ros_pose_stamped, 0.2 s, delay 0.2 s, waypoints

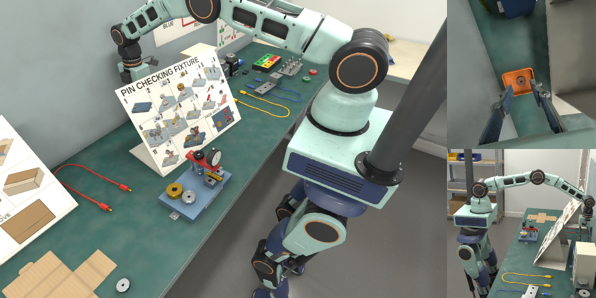R 707 28 72, 1 0 -100, -100 5 -1, 45. Base. Camera 14 589 636, 37 -63 -68, -86 -51 1
pose: {position: {x: 0.7068, y: 0.0282, z: 0.0718}, orientation: {x: -0.688, y: 0.725, z: -0.002, w: 0.003}}
gripper: {position: 0.0448}
base: {forward: 0.0000, left: 0.0000, turn_left: 0.000}

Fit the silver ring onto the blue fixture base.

pose: {position: {x: 0.6944, y: 0.0407, z: 0.1884}, orientation: {x: -0.689, y: 0.725, z: -0.001, w: 0.002}}
gripper: {position: 0.0450}
base: {forward: 0.0000, left: 0.0001, turn_left: 0.000}
